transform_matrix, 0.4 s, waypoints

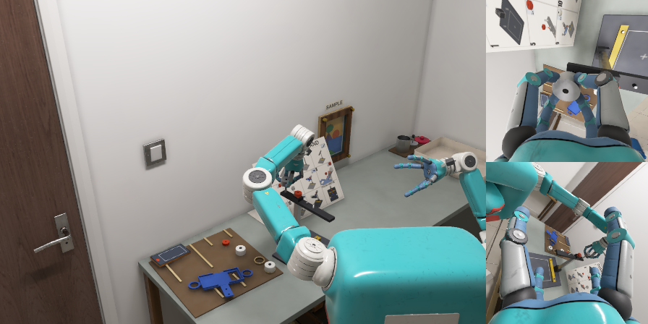R 391 -106 405, -28 96 -7, 96 28 1, 126, tips 0 -73 123, 72 0 123, 0 72 123, -72 0 123. L 599 284 281, 20 22 -95, 4 -97 -22, 33, tips 0 22 122, 23 0 122, 0 -24 122, -24 0 122. Base. Camera -1064 450 1253, 88 0 -47, -1 -100 -3
right matrix: -0.028 0.959 -0.282 0.391 0.064 0.283 0.957 -0.106 0.998 0.009 -0.069 0.405; gripper: 0.126; thumb: 0.000 -0.073 0.123; index: 0.072 0.000 0.123; middle: 0.000 0.072 0.123; ring: -0.072 0.000 0.123
left matrix: 0.978 0.037 0.203 0.599 -0.010 -0.974 0.224 0.284 0.206 -0.222 -0.953 0.281; gripper: 0.033; thumb: 0.000 0.022 0.122; index: 0.023 0.000 0.122; middle: 0.000 -0.024 0.122; ring: -0.024 0.000 0.122
base: 0.000 0.000 0.000

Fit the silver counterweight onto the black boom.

right matrix: -0.029 0.959 -0.282 0.391 0.064 0.283 0.957 -0.106 0.998 0.009 -0.070 0.405
left matrix: 0.985 0.029 0.171 0.599 -0.006 -0.979 0.202 0.285 0.173 -0.200 -0.964 0.268; gripper: 0.018; thumb: 0.000 -0.010 0.099; index: -0.019 0.000 0.089; middle: -0.001 0.020 0.084; ring: 0.018 0.000 0.086
